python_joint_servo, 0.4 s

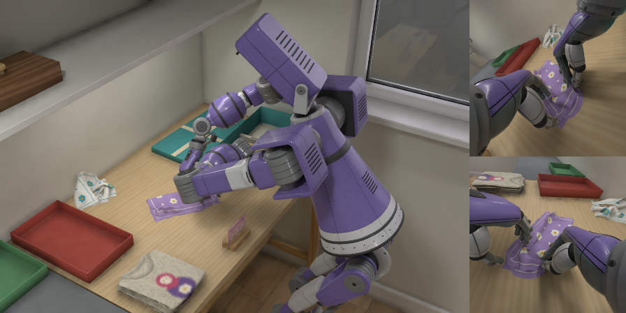R joints 106 27 -111 73 125 -44 -26, 500 -34 26, -42 5 -91, 47 86 -17, 0, tips 14 40 124, 22 51 126, 4 51 124, -12 47 122. L joints 90 13 -98 108 32 -113 135, 429 2 40, 6 -1 -100, -75 -66 -4, 51, tips 15 -14 124, 21 -79 125, 4 -80 126, -13 -80 121. Torso joints 425. Base. Camera -444 1368 1281, 41 -73 -55, -87 -49 0
right.servo_j([1.857, 0.478, -1.935, 1.276, 2.173, -0.773, -0.458])
right.gripper.move(0.000)
right.move_thumb(0.014, 0.040, 0.124)
right.move_index(0.022, 0.051, 0.126)
right.move_middle(0.004, 0.051, 0.124)
right.move_ring(-0.012, 0.047, 0.122)
left.servo_j([1.567, 0.226, -1.703, 1.882, 0.557, -1.974, 2.356])
left.gripper.move(0.051)
left.move_thumb(0.015, -0.014, 0.124)
left.move_index(0.021, -0.079, 0.125)
left.move_middle(0.004, -0.080, 0.126)
left.move_ring(-0.013, -0.080, 0.121)
torso.move(0.425)
base.move(0.000, 0.000, 0.000)

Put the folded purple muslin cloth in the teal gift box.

right.move_thumb(0.020, 0.071, 0.108)
right.move_index(0.019, 0.031, 0.116)
right.move_middle(0.005, 0.044, 0.121)
left.servo_j([1.552, 0.222, -1.715, 1.850, 0.537, -1.946, 2.350])
left.move_thumb(0.015, -0.015, 0.124)
